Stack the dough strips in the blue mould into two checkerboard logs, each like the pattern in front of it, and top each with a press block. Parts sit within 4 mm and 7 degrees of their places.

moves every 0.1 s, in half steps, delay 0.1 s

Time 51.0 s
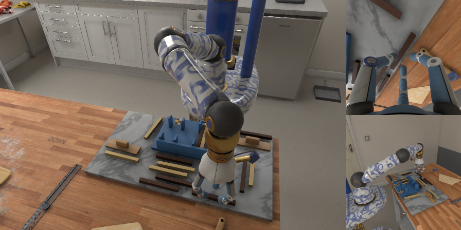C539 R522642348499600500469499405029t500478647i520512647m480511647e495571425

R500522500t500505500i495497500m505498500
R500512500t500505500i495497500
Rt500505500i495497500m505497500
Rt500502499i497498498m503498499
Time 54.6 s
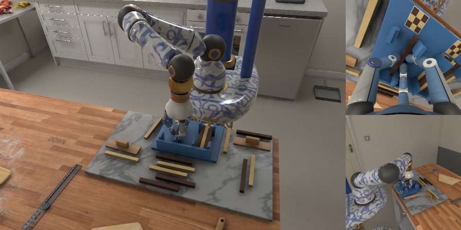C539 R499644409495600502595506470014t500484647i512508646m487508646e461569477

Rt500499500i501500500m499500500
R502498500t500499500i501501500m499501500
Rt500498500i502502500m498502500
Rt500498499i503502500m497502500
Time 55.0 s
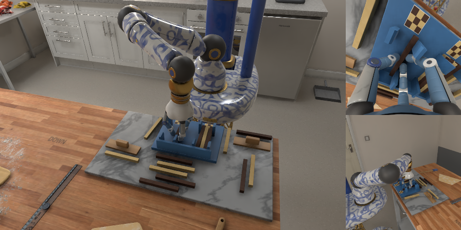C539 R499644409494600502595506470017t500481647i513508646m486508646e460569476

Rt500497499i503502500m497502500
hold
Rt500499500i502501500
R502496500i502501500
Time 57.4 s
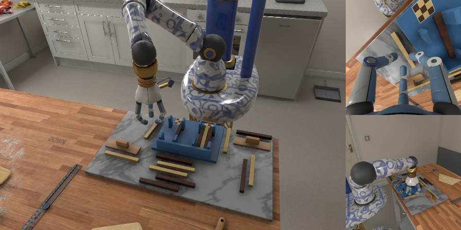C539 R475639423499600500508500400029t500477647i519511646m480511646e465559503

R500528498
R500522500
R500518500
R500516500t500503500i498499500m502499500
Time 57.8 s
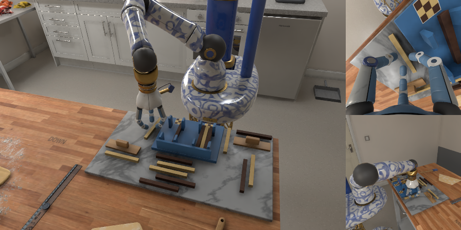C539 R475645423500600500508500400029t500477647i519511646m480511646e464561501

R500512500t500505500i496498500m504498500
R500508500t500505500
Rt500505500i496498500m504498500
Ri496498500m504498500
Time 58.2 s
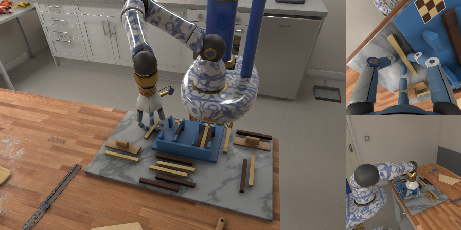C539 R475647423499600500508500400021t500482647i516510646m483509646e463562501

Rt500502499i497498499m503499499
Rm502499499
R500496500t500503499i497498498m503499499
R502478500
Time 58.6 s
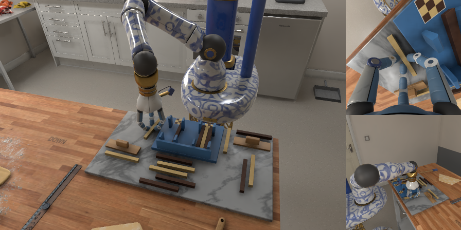C539 R475647423499600500508500400017t500484646i515509646m486508646e463562501

R503456497500498500500i497498499
R510436489500492498500e509484504
R522428480499488496500e507488494
R541446467499486494500t500501500
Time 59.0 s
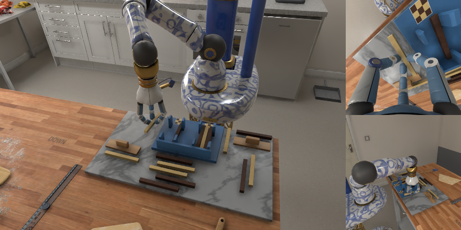C539 R477637422500600499512499401015t500486646i515509647m487507646e465559502

R559470456499484494500
R559488454499486496500
R548496463500490498500
R528500479500494498500
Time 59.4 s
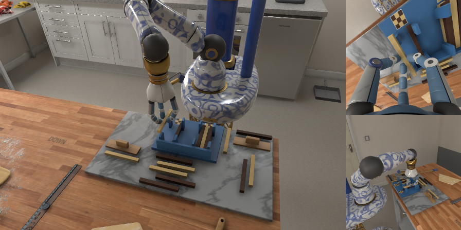C539 R488631413503600499522498403015t500486646i515509647m487507646e466557493

hold
R500500500498500499500
hold
hold
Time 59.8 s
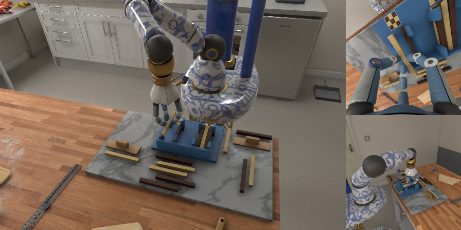C539 R490631411504600498524497403015t500486646i514509647m487507646e466557490

R500508500502500500500m501501499
R500520498504498499500e491514490
R500534498m501501500e487520489
R500542500
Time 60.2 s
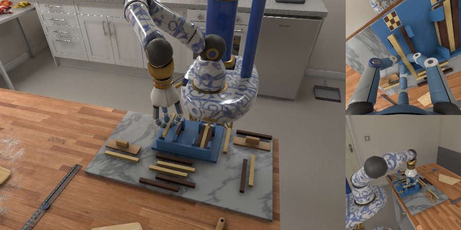C539 R490634411505600500525498403015t500486646i514509647m487508646e465558489

R499544502
R499538502
R500526500i496498498
R500514500i497498499
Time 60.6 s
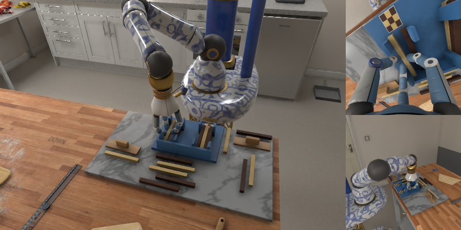C539 R490643411505600500525499403015t500486646i514509647m486508646e463561487

Rt500500499i499499500m501500500
R498500500t500499500i501500500m499500500
R498500500t500498500i502501500m499501500
R498500500t500498500i502501500m498502500
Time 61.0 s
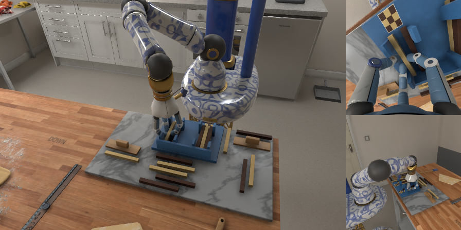C539 R490644411505600500525499403016t500485646i515509647m486507646e463562487

Rt500497500i503502500m497502500
Rt500497500i503502500
Ri503502500
Ri503502500
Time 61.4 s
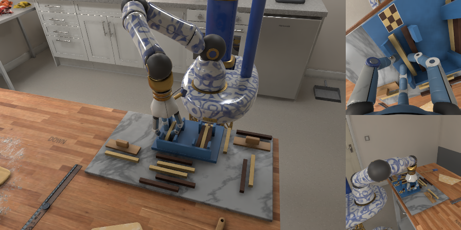C539 R490644411505600500525499403022t500481646i517510646m483510646e463562487

Ri503502501
Ri503502501
R500498500i504502501
R500492500
R500484500i503502501
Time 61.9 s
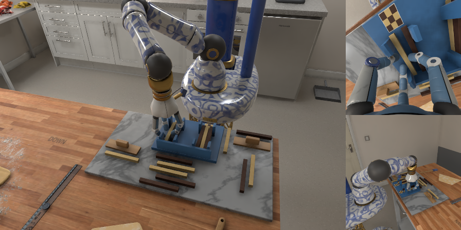C539 R489643411505600500525499403024t500481646i519511646m483510646e463562487

R488480503501502504500i501500501
R475482508500504506500t500499500i498499500
R469492510500504508500i497498500
R470502512500504508500
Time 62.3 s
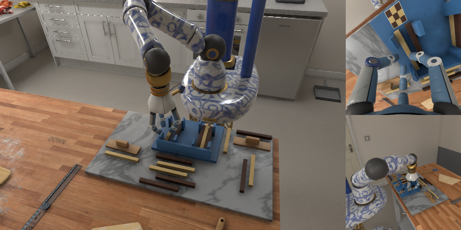C539 R486640412502600499523499403025t500481646i520511647m483510646e464560489

R481516507501502506500e497506503
R495524503501502504500
R504518499
R510506498
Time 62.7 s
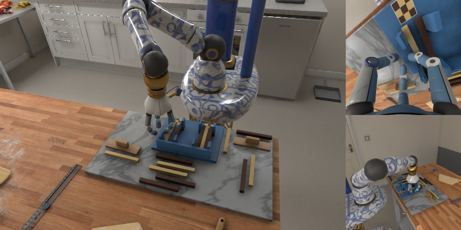C539 R483643413498600500521501402024t500480646i518510647m483510646e464560490

R512500497
R513500495
R513500495
R512500497i502501500
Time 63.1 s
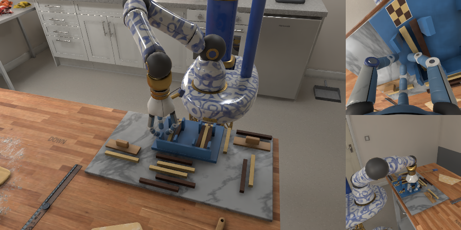C539 R485643413498600500521500402023t500480646i517510646m483510646e464560488

hold
R504500499
Ri502501501
R500500500
R500496500
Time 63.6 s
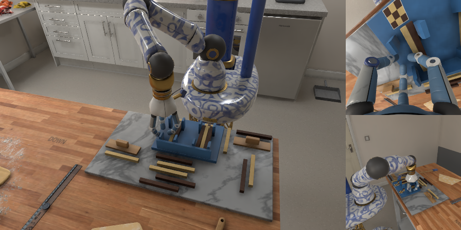C539 R487643412498600500521500402023t500480646i517510646m483510646e464559487

R502476500500498500500
R510456498500494500500t500497500i504502501m497502500
R528444497500484500500i502501500
R551444497500474500500e510486491
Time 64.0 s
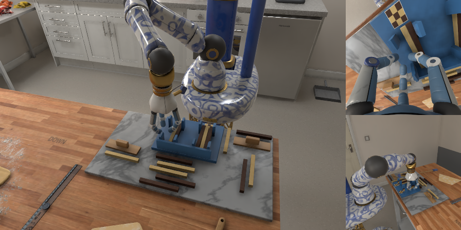C539 R487639412498600500523500403026t500479646i519511647m482510646e466557488

R576458497502458500500e507492478
R597476498502446500500e504498460
R607492498501440498500
R609498497501438498500
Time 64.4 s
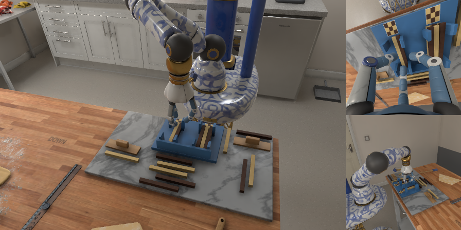C539 R503630412497600500550501413030t500477646i520512647m480511646e468555484

R609500497501438498500e513504429
R609500497501438498500e516508424
R607502498500438498500e523508420
R607502498500438498500e532508416
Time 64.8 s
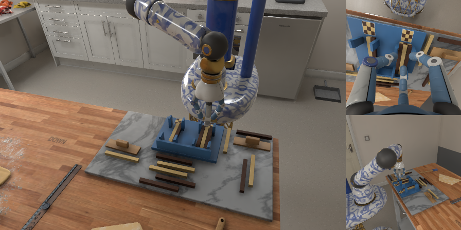C539 R526629411498600500583501445030t500477646i520512647m480511646e471555468

R609506497501438498500e539510410
R608510495501438498500e547512410
R602518495500440498500e552516413
R594526497499442496500
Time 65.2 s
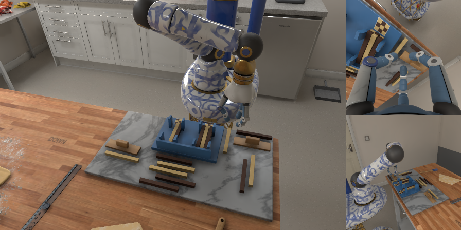C539 R550631410498600500599502488030t500477646i520512647m480511646e480557449

R570536499500456498500
R541538500500472498500
R516524500500486498500
hold
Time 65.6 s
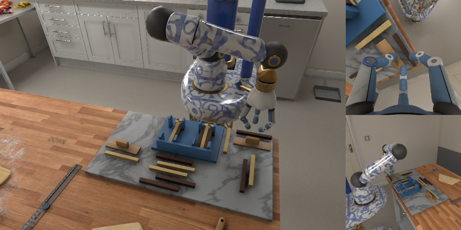C539 R566638410499600499598501521030t500477646i520512647m480512646e490561435

R500500500
hold
R500502500
R498514500500502498500
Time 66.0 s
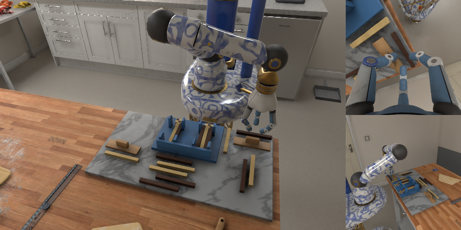C539 R566639410500600499597501523030t500477646i520512647m480512646e490561435

R500528500
R500534500500502500500
R500532500t500502500i497498500m502499500e501516487
R498522500t500504500i495497500m504498500
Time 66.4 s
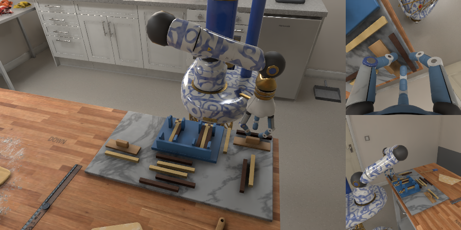C539 R566645409500600499598500521030t500477646i520512647m480511646e490563434

R498512500t500504500
Rt500504500i495497499m504498500
Rt500504500m504498500
R500500500t500501500i498499499m501499500
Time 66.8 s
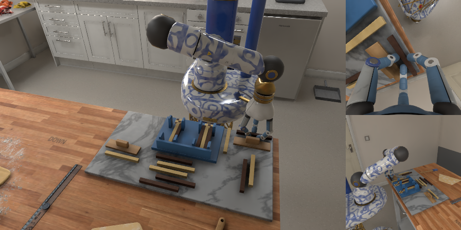C539 R566647410500600499598500522020t500482646i515509647m484509646e490565432

Ri497498499m502499499
R500496500t500502499i495497498m503499498
R500476500i496498499m502499499
R500450498
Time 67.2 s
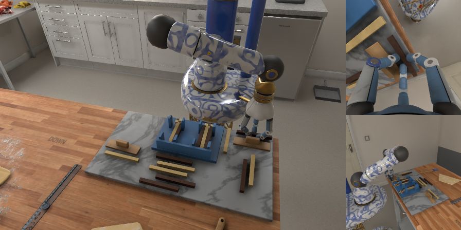C539 R566647410500600499598500521017t500483646i514508646m486508646e490565432

R500430500
R494422500500502500500m502501500e492476527
R469436500500512500500e474484537
R438454501502524500500i497497499e456488554
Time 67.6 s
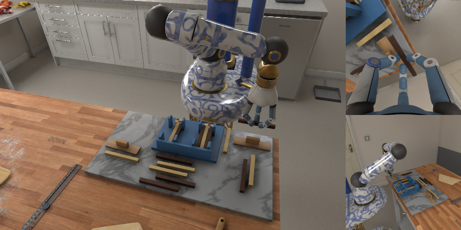C539 R563631409500600498598500518016t500484646i514508647m485508646e487559439

R410472504502544500500e440490575
R396488504500562498500e438492590
R389496503500570498500i497498498m502499499e442494597
R387500502501572498500e452496597
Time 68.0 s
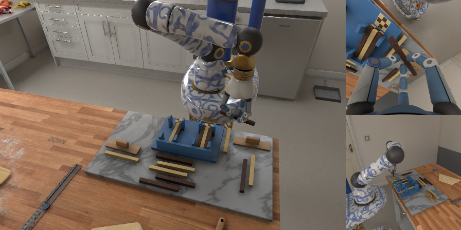C539 R545627410502600498599498484016t500484646i514508647m486508646e477557453

R385500502502574500500e462496594
R385500502502574500500e471496590
R387502502502572500500e480496583
R385504500501572498500e488496575
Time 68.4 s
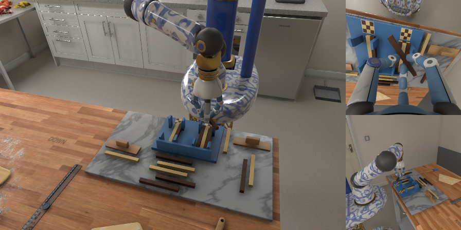C539 R520627411503600498576496435016t500484646i514508647m486508646e468557473

R387506502501572498500e494498565
R391508501504570499500e497498552
R414514501502554500500e498500533
R440518501500534502500e497502521
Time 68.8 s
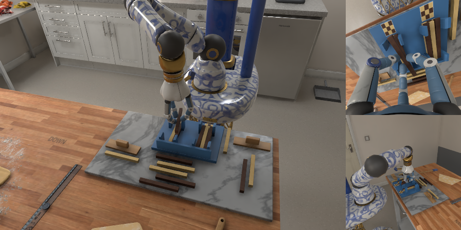C539 R496629411505600498533497406016t500484646i514508647m486507646e466557488

R468512502500516502500
R490504501
hold
hold
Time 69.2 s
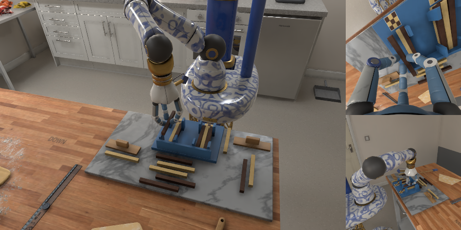C539 R490631411504600498523497403016t500484646i514508647m486507646e465558491

hold
hold
R502508500
R502518500502500500500
R501526498
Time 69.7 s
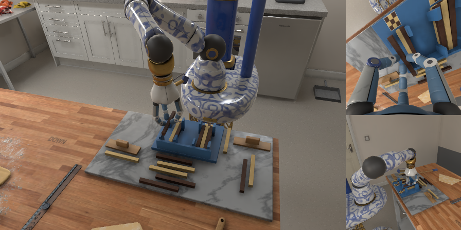C539 R490631411504600498523497403016t500484646i514508647m486507646e465558490

R500532498
R500534500
R500532502
R500524502m502501500
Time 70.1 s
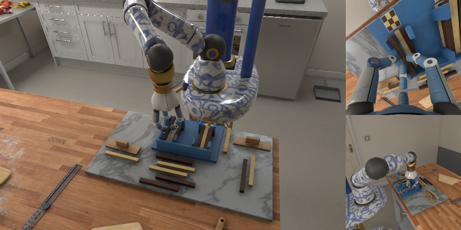C539 R490638411504600499523498403016t500484646i514508647m486507646e464560488

R500516500i498499500
Rt500501500i499500500m501500500
R500500500t500499500i501500500m499500500
Rt500498500i501501500
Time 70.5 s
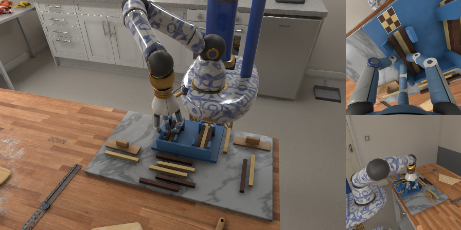C539 R490642411504600499523498403016t500484646i514508647m486508646e463561488

R498498500t500497500i502501500m498501500
R498498500t500497500m497502500
R500498500i502501499m498502500
hold
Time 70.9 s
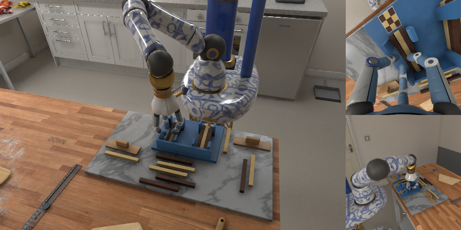C539 R490642411504600499523498403021t500481646i516509647m484508646e463561488

Rm499501500
R500496500i501501500
R498478499500504500500
R495458495500510500500t500497500i502502500m498502500e507488504
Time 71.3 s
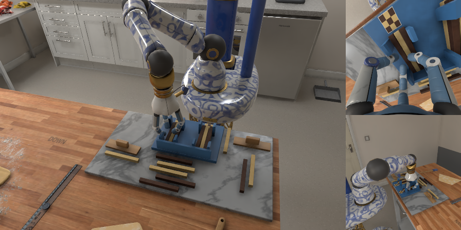C539 R490641411504600499523498403024t500480646i517510646m482510646e464560488

R480450486502528500500e513482501
R464452478502548501500e519474493
R453464470502558501500e519474485
R447478468502564501500e515482478
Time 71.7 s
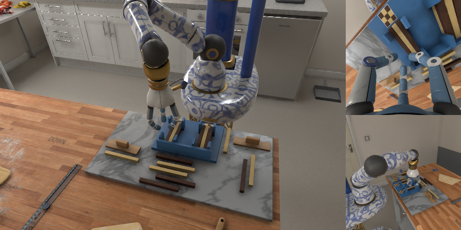C539 R486632409504600499503499400029t500477646i519511646m481511646e466556488

R442490465503566503500e512488472
R440496466503566503500
R442500465503566503500
R442504465501564504500
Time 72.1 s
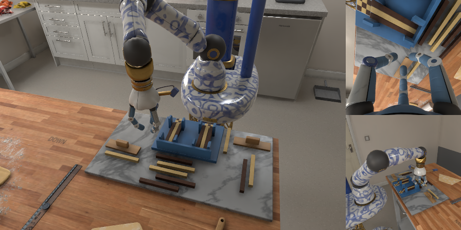C539 R474629402503600500456501410029t500477646i519512646m481511646e469554483

R442508465501564504500
R442512465501566504500
R444522467499566504500
R451530471499564504500
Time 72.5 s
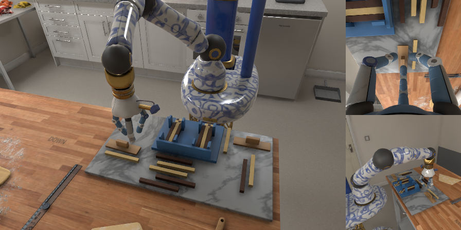C539 R461630394501600500419501441029t500477646i519512646m481511646e470554474

R464538480499554502500
R478540487500540502500
R490526494500522502500
hold
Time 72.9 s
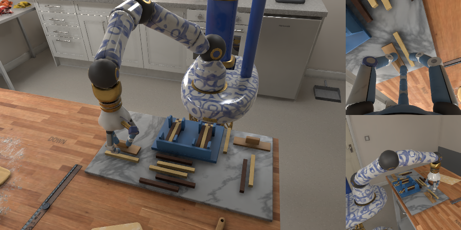C539 R453638390500600500403500478029t500477646i519512646m481511646e469558468

hold
R500500502
R500504500
R499516502498498500500
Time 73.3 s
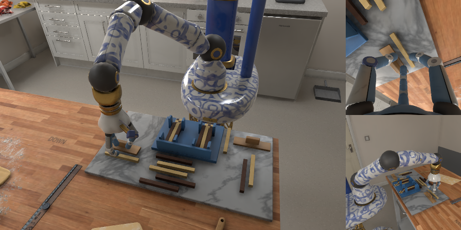C539 R453639389499600500402499481029t500477646i519512646m481511646e469558468

R497528503
R497528503
R500524500
R502518500
